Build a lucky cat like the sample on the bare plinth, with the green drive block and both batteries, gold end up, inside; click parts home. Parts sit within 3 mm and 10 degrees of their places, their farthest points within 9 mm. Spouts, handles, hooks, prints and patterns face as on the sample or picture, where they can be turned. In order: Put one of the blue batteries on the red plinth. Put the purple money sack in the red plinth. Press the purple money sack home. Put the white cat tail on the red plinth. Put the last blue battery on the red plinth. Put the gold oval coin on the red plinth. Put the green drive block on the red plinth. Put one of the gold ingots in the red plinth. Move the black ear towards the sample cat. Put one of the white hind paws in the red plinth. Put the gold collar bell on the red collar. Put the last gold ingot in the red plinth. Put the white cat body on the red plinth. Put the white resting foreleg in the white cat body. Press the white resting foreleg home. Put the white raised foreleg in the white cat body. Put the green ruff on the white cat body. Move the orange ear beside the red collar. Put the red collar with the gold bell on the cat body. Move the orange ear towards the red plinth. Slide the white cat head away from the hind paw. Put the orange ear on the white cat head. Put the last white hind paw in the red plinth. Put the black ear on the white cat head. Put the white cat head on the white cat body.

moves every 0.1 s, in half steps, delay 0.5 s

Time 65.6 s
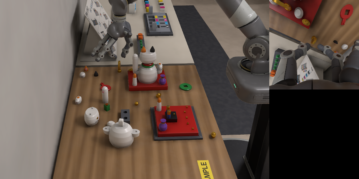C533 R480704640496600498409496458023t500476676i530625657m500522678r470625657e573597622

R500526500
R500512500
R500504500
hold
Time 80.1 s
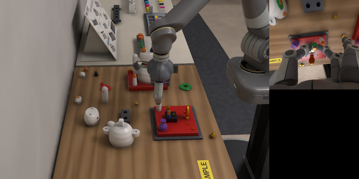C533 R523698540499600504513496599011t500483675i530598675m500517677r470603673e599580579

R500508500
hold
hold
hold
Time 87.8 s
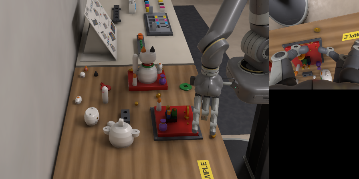C533 R565704520499600496481496402028t500471658i530625657m500522660r470621661e615575585

R515516492502432500500m500507503
R513518492500432500500r500504496
R511522494500434500500
R511526494500438500500r500503497
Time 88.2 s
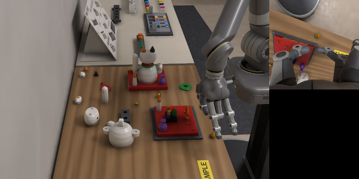C533 R570706517501600497539497408017t500476657i530622659m500516658r470620662e613576584

R509530495500452500500r500504496
R506530497500468502500r500503497
R502522500498484502500
R502514500
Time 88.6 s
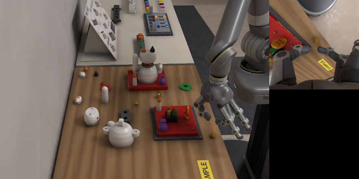C533 R573709515502600499576498436020t500477658i530625657m500520660r470622659e609577582

hold
Rr500503497
hold
hold
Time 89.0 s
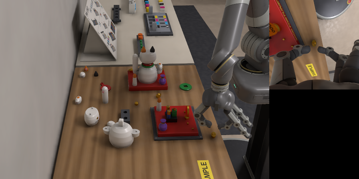C533 R575716514502600500597498475021t500476658i530625657m500521660r470621660e604579580

Rr500503497
hold
Rr500503497
Rr500503497
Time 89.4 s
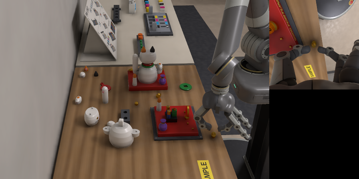C533 R576718514501600499597499477021t500476658i530625657m500521660r470620661e603579579

R500502500r500503497e488504504
R500516502e479508497
R498530502500498498500e476512487
R500530500
R500522500r500506495
hold
R500502500
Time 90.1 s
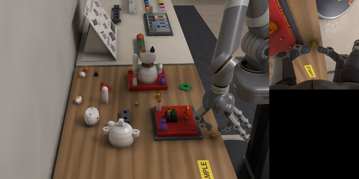C533 R576718514501600499597499476021t500476658i530625657m500521660r470617664e602579580

Rr500505496
Rr500505496
Rt500504500m500496500r500506495
Rt500505500m500495500
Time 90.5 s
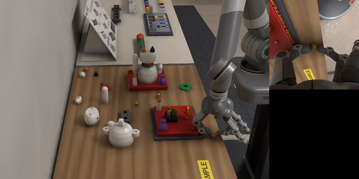C533 R576724514502600499597498477021t500476658i530625657m500521660r470616664e597582577

Rm500495500
Rt500504500m500495500
Rt500503500m500495500
Rt500500501m500498500
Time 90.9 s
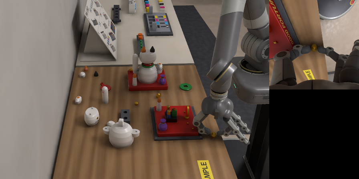C533 R576724514502600499597498477021t500477658i530625657m500521660r470620661e597582577

Rt500501499i500498502m500496498r500499501
R500502500t500501498i500494505m500495497r500497503
R500500500t500503498i500493506m500494497r500495504
R500486500i500493506r500495504
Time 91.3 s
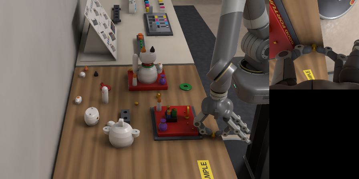C533 R576724514502600499597498477011t500481658i530625657m500516660r470624657e597582577

R500466502t500504498i500493506r500496503
R497442507500496500500t500505498i500494505m500494497r500493505
R490428516500492500500i500496503m500493497r500492506
R481428535502490500500
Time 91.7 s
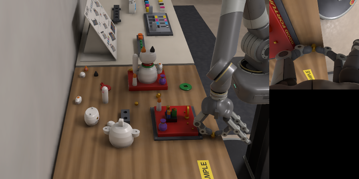C533 R576724514502600499597498477010t500481658i530623658m500515660r470624658e597582577

R470440555502488500500t500506497m500491496r500492505
R459462575500486500500t500507496i500497502m500490495r500493504
R451480590500484500500i500495503m500489494r500493504
R448490597502484500500t500508496i500494504m500488494r500492505
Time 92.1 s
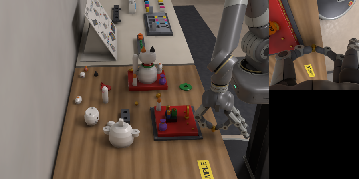C533 R575714515502600499598498479010t500481658i530614666m500514660r470616664e603579581

R448496597502484500500i500494504r500492505
R452510586502484500500i500493504r500493504
R460526573502486500500
R475542548502492500500
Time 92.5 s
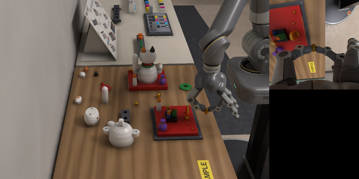C533 R568703529502600499599498489010t500481658i530612667m500514660r470607670e616575588

R487546524500496500500i500496502r500498501
R495534507
R498518502
R502508500i500497501r500499500
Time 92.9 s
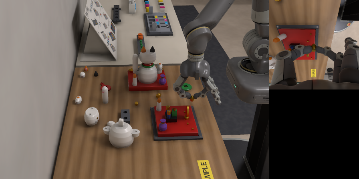C533 R557704549502600499600498501010t500481658i530604672m500514661r470599675e621574592

hold
hold
Rt500508495i500497501r500499500
hold
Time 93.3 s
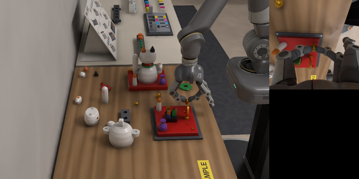C533 R554712554503600499600497504010t500481658i530600674m500514661r470597676e613575593

hold
R500506502502500502500t500510494m500485491
R502512502502502502500m500484491
R502512500502502500500t500511494
R500508500
R500508500
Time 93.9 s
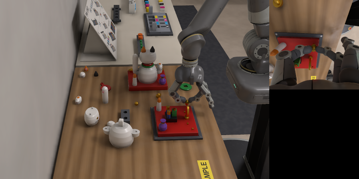C533 R554713554502600500600498504010t500481658i530595676m500514661r470595676e612575593

R500508500
R500508500
R500508502
hold
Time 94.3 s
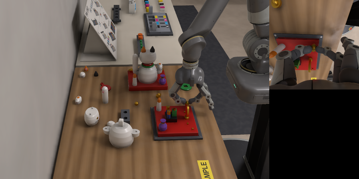C533 R555715554502600501600498503010t500481658i530595676m500514661r470595676e610575593

hold
hold
R500508502t500515491i500501500m500477486r500501500
R500516502t500517489m500474483
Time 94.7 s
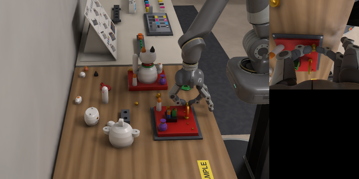C533 R554716554502600501600498504010t500482658i530595676m500514661r470595676e608576593

R500522502
R500526502i500499500m500473483r500499500
R500526502t500516491
hold
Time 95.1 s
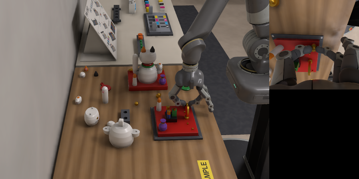C533 R554717554502600501600498504010t500482658i530595676m500514661r470595676e608576593

hold
R501508504t500508496m500485493
R501496504t500500501m500499500
R501496504t500499500m500501500
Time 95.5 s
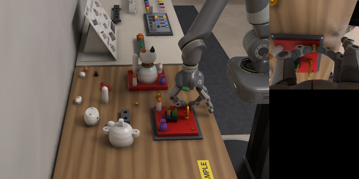C533 R554718554501600501600499503011t500482657i530595676m500516659r470595676e607576593

R500496502t500497499m500503500
Rt500496499m500505500
R500496500t500496499i500506498m500505500r500506498
R500482500t500497500i500515492r500515492
R498466500t500498501i500517491m500503501r500517491
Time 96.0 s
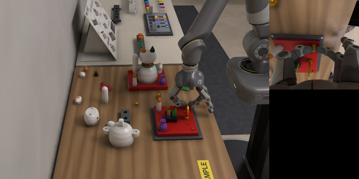C533 R554718554502600501600498503010t500482657i530595676m500515659r470594676e607576593

R485450506500504500500t500498501i500516490r500516490
R466442513500508500500i500516489r500515489
R435450526500520500500i500512490r500512490
R410466536500534500500i500509493r500509493
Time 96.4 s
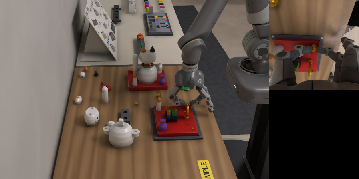C533 R554717554502600501600498503018t500478657i530596676m500519659r470596676e608576593

R395482542500546500500r500505496
R391492544500552500500
R392496548500554500500
R392496550500554502500r500502498
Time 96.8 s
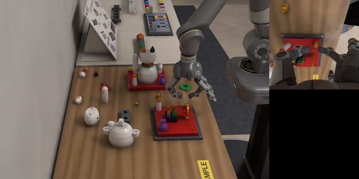C533 R551707555502600501600498500022t500476657i530616665m500522660r470615665e615574593

R397496554500554502500r500504496
R399496557500556502500
R400498561500556502500
R403498565500554502500r500504496
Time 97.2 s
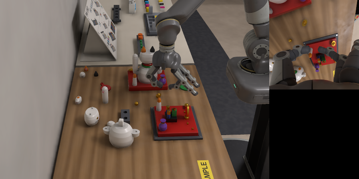C533 R529702564502600500595498468023t500476657i530625657m500522660r470623658e603577596

R407496568500554502500r500503497
R410496574500554502500
R414496577502554502500
R417498581502554502500
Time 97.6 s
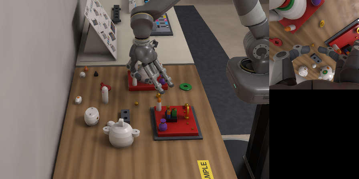C533 R509701574503600499577497436023t500476657i530624657m500522660r470622660e587584600

R420498585501554504500
R424502590501554504500
R428510590500554502500
R429522583500550502500
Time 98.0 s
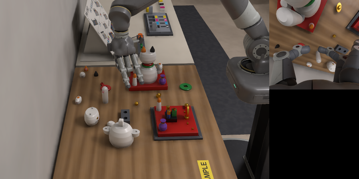C533 R487700589502600498542497410023t500476657i530624657m500522660r470622660e574593603

R440538570500538502500r500503497
R454550555500526502500
R471556535502516502500
R484554516502508502500r500503497
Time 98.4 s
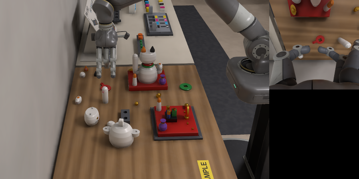C533 R467700611501600498496498400023t500476657i530624657m500522660r470621660e562604607

R493538505
R498520502
R500508502r500503497
R502502500
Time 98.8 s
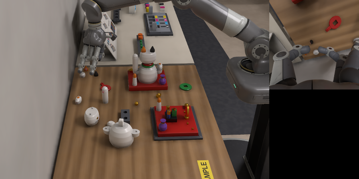C533 R455706625500600498467498405023t500476657i530624657m500522660r470621661e550622612

Rr500503497
Rr500503497
Rr500503497
hold
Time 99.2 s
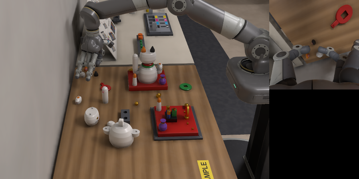C533 R451716629500600499462499408023t500476657i530624657m500522660r470619662e547627613

Rr500505496
hold
R500504500
R500522500498494500500r500505496
R500540500498490500500r500505496
